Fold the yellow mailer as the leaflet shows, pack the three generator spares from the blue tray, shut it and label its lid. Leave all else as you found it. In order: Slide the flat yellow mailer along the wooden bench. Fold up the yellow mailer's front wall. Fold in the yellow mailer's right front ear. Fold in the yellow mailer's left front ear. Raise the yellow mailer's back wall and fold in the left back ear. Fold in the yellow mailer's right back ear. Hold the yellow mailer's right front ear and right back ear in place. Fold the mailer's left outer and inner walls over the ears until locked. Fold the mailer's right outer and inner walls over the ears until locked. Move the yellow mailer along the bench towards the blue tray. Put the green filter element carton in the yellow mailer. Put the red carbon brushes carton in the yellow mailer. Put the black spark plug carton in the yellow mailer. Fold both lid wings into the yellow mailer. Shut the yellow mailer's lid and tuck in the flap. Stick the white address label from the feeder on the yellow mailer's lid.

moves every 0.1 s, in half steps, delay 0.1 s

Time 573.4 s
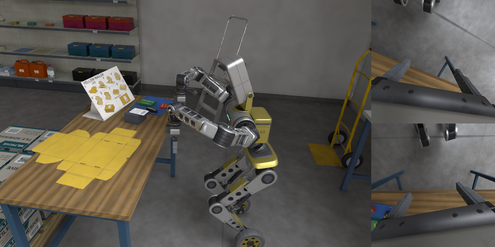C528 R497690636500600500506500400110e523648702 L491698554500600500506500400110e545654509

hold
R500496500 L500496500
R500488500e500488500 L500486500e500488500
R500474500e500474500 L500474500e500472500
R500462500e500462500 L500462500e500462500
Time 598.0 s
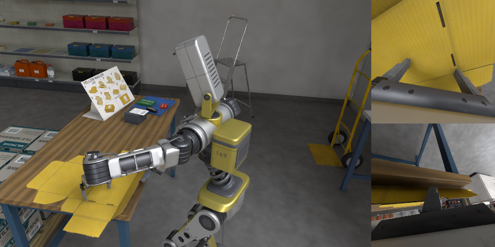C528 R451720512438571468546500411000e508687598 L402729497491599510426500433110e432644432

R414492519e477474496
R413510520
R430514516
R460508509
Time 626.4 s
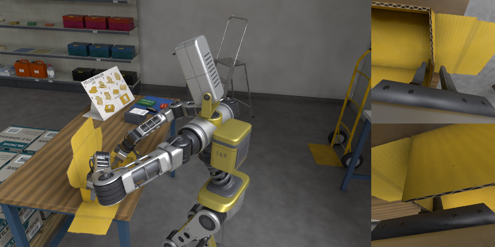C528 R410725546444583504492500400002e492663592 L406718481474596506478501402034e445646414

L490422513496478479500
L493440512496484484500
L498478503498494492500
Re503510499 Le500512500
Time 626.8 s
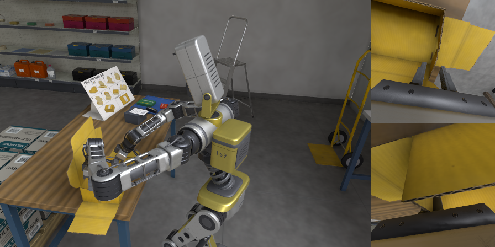C528 R410725546444583504492500400002e492663592 L405707483484599502489500401034e443644416

hold
Re501510498 Le501518498
hold
Re501510498 Le503520499
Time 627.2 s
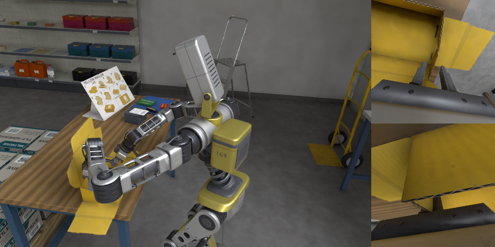C528 R410725546444583504492500400002e492663592 L404706483484599502489501401034e443647416

hold
Le503520499
Le502520501
L499502502e503522499
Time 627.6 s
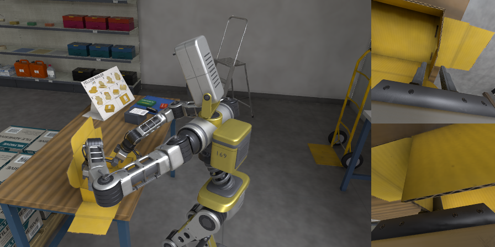C528 R410725546444583504492500400002e492663592 L405707483484599502489500401034e443650416

Le503520499
Le503522499
Le502528504
Le502528504
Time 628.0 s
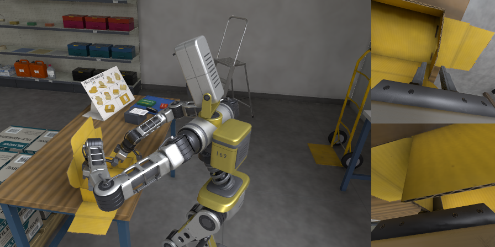C528 R410725546444583504492500400002e492663592 L405707483484599502489501401034e443655416

Le504532505
Le504532505
Le505536508
Le505544510
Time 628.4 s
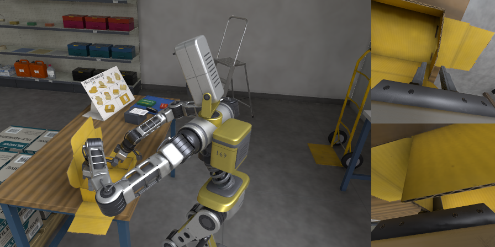C528 R410725546444583504492500400002e492663592 L405707483485599502489501401034e444661417

Le506548513
Le508554519
Le508556521
L499502490503500499466
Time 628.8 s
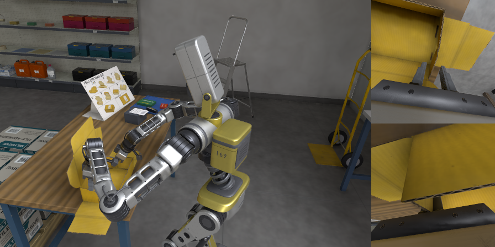C528 R410725546444583504492500400002e492663592 L405706483485599502489501401034e445671420

L498502468509498496500
L495500453514498497500e536442435
L497498451516498496500e544450438
L498500452518498497500e550486455
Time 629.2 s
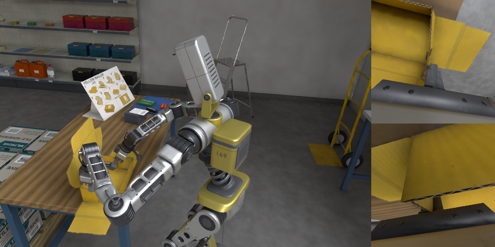C528 R410725546444583504492500400002e492663592 L404706476486599510490508401000e451669414

L498506450518500497500e557530471
L496510444518500497500e559552484
L497514440520500498500
L495530427525498497500
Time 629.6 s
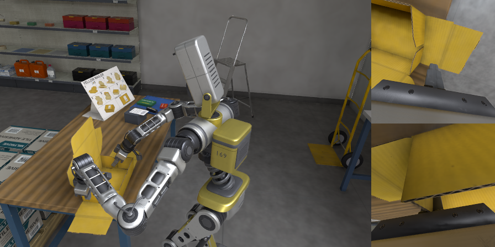C528 R410725546444583504492500400002e492663592 L404707465488596524491523403000e462673408

L492546416530498497500
L492556412533500496500
L491558413533500496500
L491562418534500497500
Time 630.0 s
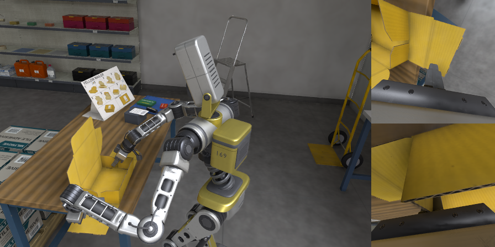C528 R410725546444583504492500400002e492663592 L403717447490589545492544411000e476685408

L493568430534500497500
L496584460534500497500
L498592492533500496500
L499564506520500498500
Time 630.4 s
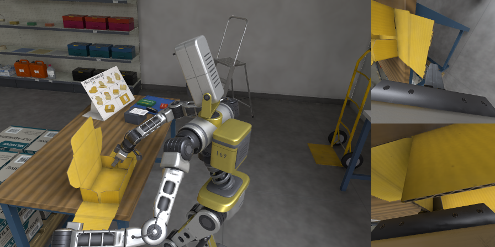C528 R410725546444583504492500400002e492663592 L402733435492574567493566426000e478691412

hold
hold
hold
L498502499
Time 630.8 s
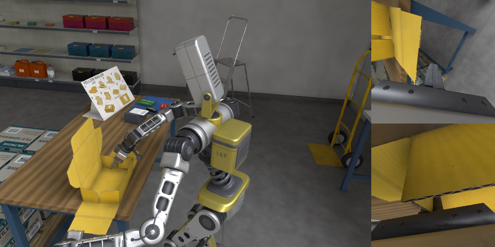C528 R410725546444583504492500400002e492663592 L402738436492570571493571430000e476694415

hold
L500504516
L505506547
L507490555
L504460540
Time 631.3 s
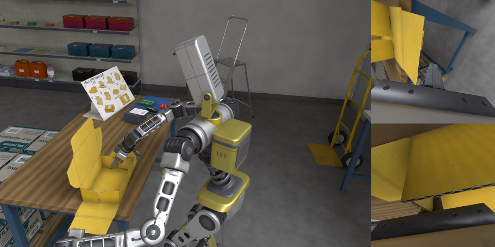C528 R410725546444583504492500400002e492663592 L403738438492570571493570429000e478695416

L500432523
L501420522
L501418526502500501500
L499422532502496504500
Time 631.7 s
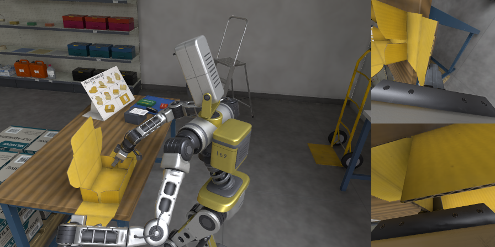C528 R410725546444583505492500400002e492663592 L404726446492571570494570429000e479694414

L496430537501494505524
L495444536499494506500
L494456538495494509539
R501520498502500501500 L491466546491492511500
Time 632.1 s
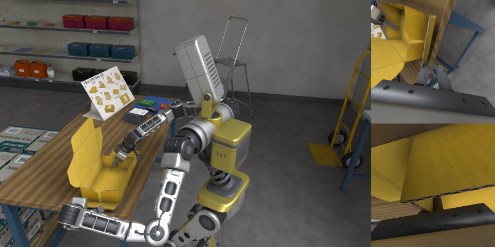C528 R410725546444582504492500400002e492663592 L403713452488570570494570429023e480693413

L489472549487490513514e498494496
L487474553484488516500
L487478560478488517500
L489482566474490517500
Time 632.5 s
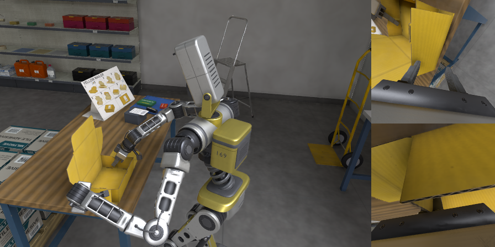C528 R410725546443582504492499400002e492663592 L402705463476575561493561421062e479692412

L490486564472492516500
L491490558470494515500
L494496550468496511500
L498504543465498507500
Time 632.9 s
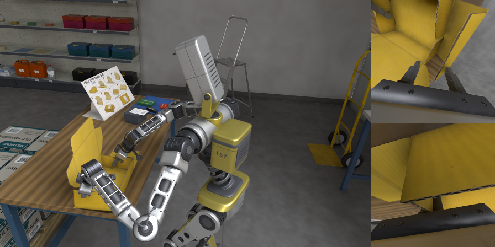C528 R410725546444582505491500400002e492663592 L400701476463583542492542410063e471686411

L499514537465500504500
L500524531463500503500e432454520
L501530522466500503500e445490537
L503534518468500502500e460518544
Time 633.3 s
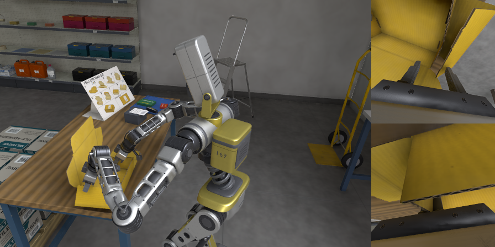C528 R410725546444582505491500400002e492663592 L400703483459589518491516402063e456674412

L502536513478502501500
L501536503
L500532493498500499500
L498524485
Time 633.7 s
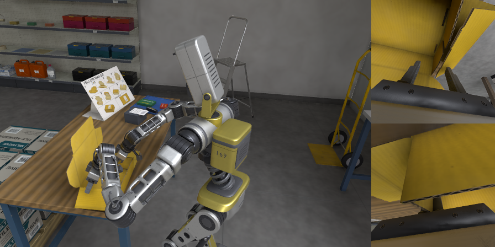C528 R410725546444582505491500400002e492663592 L400710486457590504491500400063e450677419

L499520483
L498520485
L497524489
L498532496
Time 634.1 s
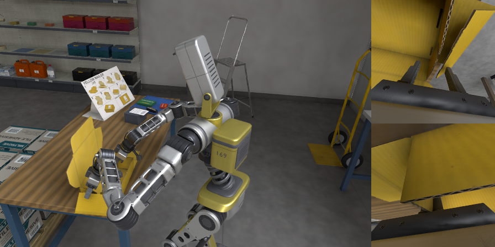C528 R410725546444582505491500400002e492663592 L400714482457590504491500400063e453675416

L499538506501500498497
L501544517
L501538517
L499530509
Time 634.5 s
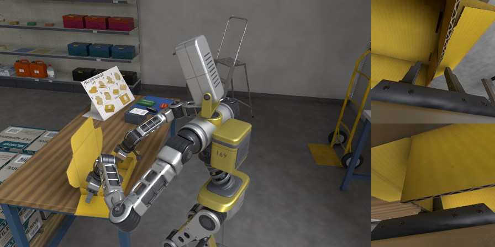C528 R410725546444582505491500400002e492663592 L400721483458590504491500400059e454678416

R502520501 L498518499498500499500
R502520504 L498510492496500500500
R502520508 L497506486496500500477
R501520510 L496504484496500500500
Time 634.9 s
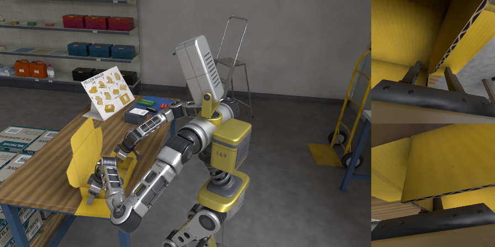C528 R410725546444582505491500400002e492663592 L400725484458590503491499400059e454681418

R502520513 L497500489497500501468
R502520515
R501522517 L496518491
hold
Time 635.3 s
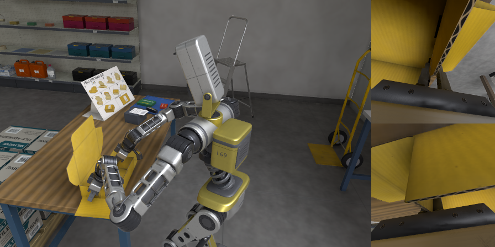C528 R410724547444582502492497400002e493663593 L400723482456590500491495401018e454679417

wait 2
R500520512 L497518493505498496500
R500520504 L497518501508498495500
R498520499 L499518506510498495500
hold
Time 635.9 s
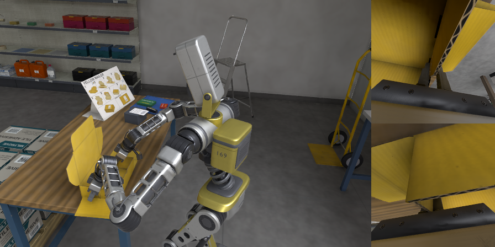C528 R410724547444583503492498400002e493663593 L400723483456590500490496401017e454680417

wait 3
R500522504 L499518502507498497500
R499522509 L498518499
R500522512 L497518493504498498500
R501522517 L497518486502498497500
R501522522
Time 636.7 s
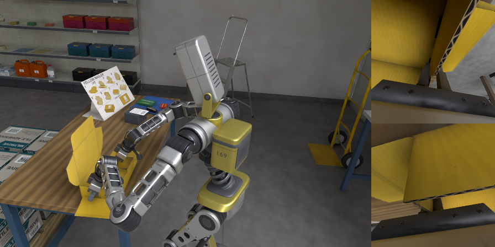C528 R410724546444583503492498400002e493664592 L400723483456590500491496401017e454680417

R500522523 L496518484
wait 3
R501522522
hold
L497518486
R500522512 L497518493505498496500
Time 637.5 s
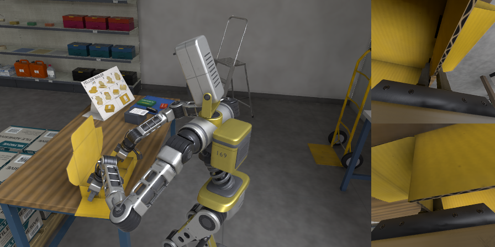C528 R410724547444583502492497400002e493664593 L400723483456590500490496401017e454679417

R499520502 L497518501508498495500
R498520499 L497518501509498496500
hold
R499522502
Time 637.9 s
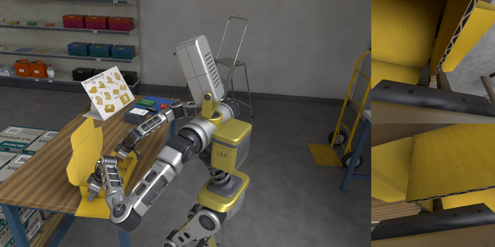C528 R410724546444583503492498400002e493664592 L400723483456590501491496401017e454680417

hold
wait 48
L499510502509500496519
L497506501
L498500499
